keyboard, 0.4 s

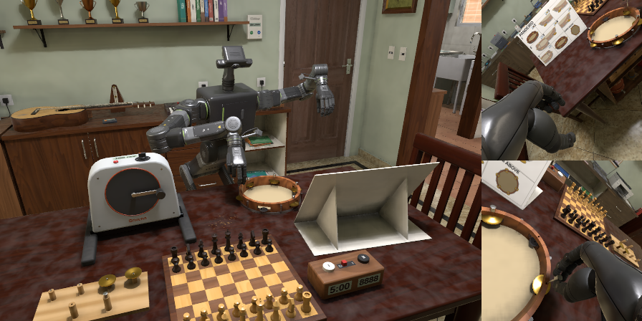R -10 590 1204, 0 100 0, 12 0 -99, 3, tips 15 37 124, 24 55 125, 6 54 125, -10 43 56, -22 42 51. L 405 440 1681, 0 100 0, -11 0 99, 52, tips 15 -14 124, 21 -80 126, 4 -80 125, -13 -81 122, -28 -83 109. Base. Camera 1450, -1 38 92, 100 2 0

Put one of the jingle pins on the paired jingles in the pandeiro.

R> a1 f7 x3
